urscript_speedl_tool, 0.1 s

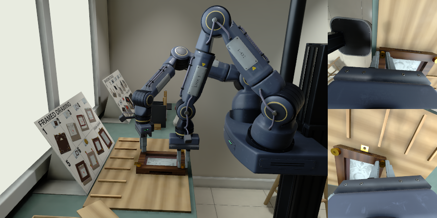R -81 495 1017, 0 100 0, -32 0 95, 18. L 83 495 881, 0 100 0, -100 0 3, 18. Base. Camera 549, 1 30 96, 100 -2 0

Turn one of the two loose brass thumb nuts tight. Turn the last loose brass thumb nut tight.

speedl(in_tool([0.000, 0.000, 0.000, 0.00, 0.00, 1.14]), a=5) # right
rq_move(255) # right
speedl(in_tool([0.000, 0.000, 0.000, 0.00, 0.00, 1.14]), a=5) # left
rq_move(255) # left
set_base([0.000, 0.000, 0.00])
